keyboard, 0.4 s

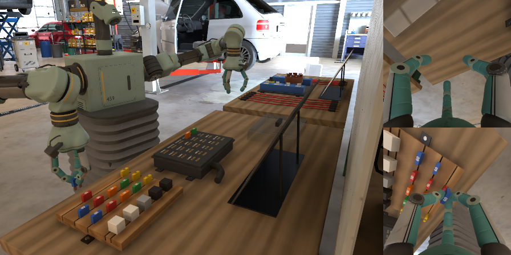R -299 373 648, 1 100 0, -87 1 49, 2, tips 0 -12 145, 5 6 144, -5 6 144. L 186 293 1320, 0 100 0, -49 0 -87, 71, tips 0 43 146, 37 -22 146, -37 -22 146. Base. Camera 1334, 0 34 94, 100 1 0

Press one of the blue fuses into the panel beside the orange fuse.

R> d54 r5 w76 z47
